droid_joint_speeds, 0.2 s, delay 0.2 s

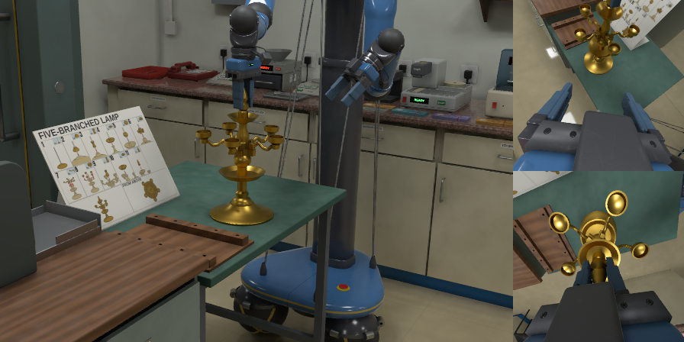R joints -26 61 39 0 -99 122, 668 77 322, 1 0 -100, -100 9 -1, 30. L joints 30 -5 135 43 -104 -48, 443 255 324, 56 -44 -71, -62 -78 0, 94. Torso joints 729. Base. Camera 2198 1084 673, -81 -51 -28, -54 84 2

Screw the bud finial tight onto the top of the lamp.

[0.00, 0.03, -0.07, 0.00, 0.04, 1.37, 0.74, 0.00, 0.00, -0.01, 0.00, 0.00, 0.00, 0.00, 0.000, 0.000, 0.000, 0.00]
